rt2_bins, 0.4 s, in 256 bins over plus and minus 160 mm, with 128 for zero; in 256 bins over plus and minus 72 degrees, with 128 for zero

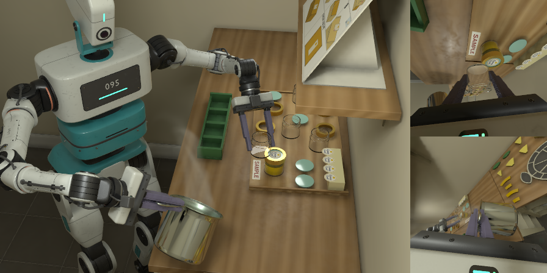R 639 -105 285, 18 81 -56, 15 -58 -80, 6. L 447 354 127, 64 -27 -71, 39 92 0, 66. Base. Camera 1497 -656 1290, -63 47 -61, 61 80 -1

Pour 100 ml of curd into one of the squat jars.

0 128 128 128 128 128 128 255 161 65 119 128 128 118 140 128 128 128
